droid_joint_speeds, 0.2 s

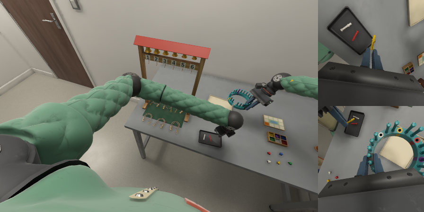R joints 86 50 -114 83 -54 66 -104, 782 -335 165, -28 45 -85, 85 53 -1, 17. L joints 64 10 -98 100 47 -77 -43, 605 -226 92, 23 -12 -96, 61 -75 24, 7. Torso joints 831. Head 17 51. Camera 139 16 824, 59 19 -78, 29 -96 -1

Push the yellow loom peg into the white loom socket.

[0.00, 0.00, 0.00, 0.00, 0.00, 0.00, 0.00, 1.00, -0.18, 0.07, 0.22, 0.14, -0.83, -0.07, 1.17, 1.00, 0.000, 0.00, 0.00]
